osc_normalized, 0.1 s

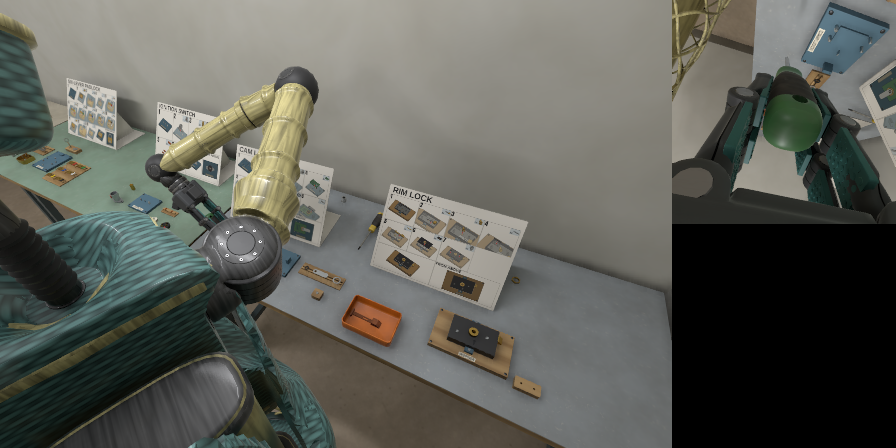R 519 -272 218, -64 -30 -71, 43 -90 -1, 31. Base. Camera -345 -134 976, 58 -40 -71, -60 -80 -3

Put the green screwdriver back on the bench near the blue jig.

[-0.005, -0.001, -0.005, 0.000, 0.000, 0.000, 0.60, 0.000, 0.000, 0.027]
